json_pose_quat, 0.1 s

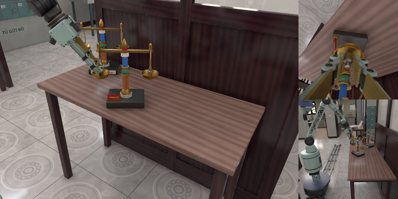R 719 -1 941, 26 -52 -82, 89 45 0, 22. Base. Camera -105 -638 1365, 79 36 -50, 42 -91 2
{"arm": {"position": [0.719, -0.001, 0.941], "rotation": [0.257, 0.500, 0.811, -0.162], "gripper": 0.022}, "base": [0.000, 0.000, 0.000]}

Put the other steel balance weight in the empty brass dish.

{"arm": {"position": [0.719, -0.001, 0.938], "rotation": [0.262, 0.499, 0.810, -0.161], "gripper": 0.018}}
